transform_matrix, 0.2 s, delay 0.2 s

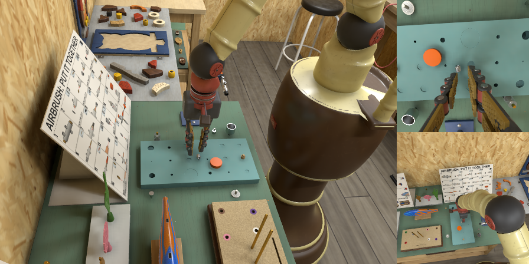R 521 222 60, 0 0 -100, 100 3 0, 20. Base. Camera 634 854 713, -13 -72 -68, -99 9 10
matrix: -0.032 0.999 0.003 0.521 0.999 0.032 -0.004 0.222 -0.004 0.003 -1.000 0.060; gripper: 0.020
base: 0.000 0.000 0.000

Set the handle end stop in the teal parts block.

matrix: -0.032 0.999 0.002 0.513 0.999 0.032 -0.005 0.222 -0.005 0.002 -1.000 0.060
